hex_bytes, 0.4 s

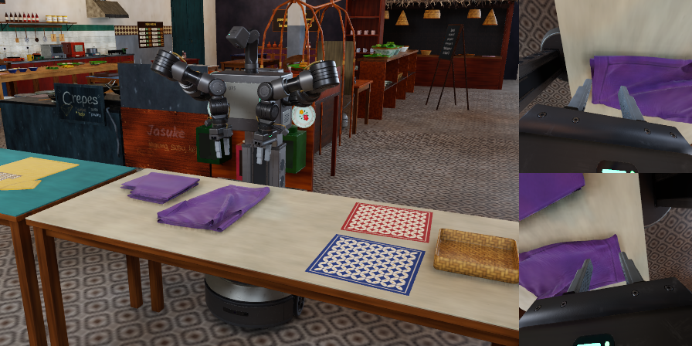R -160 527 2021, 7 100 -4, 52 0 85, 49. L 16 527 1928, -7 100 5, -54 0 -84, 49. Base. Camera 689, 0 29 96, 100 0 0

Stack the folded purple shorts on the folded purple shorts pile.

8008008008008008008EA7FD8058028008008008DE8008008FD
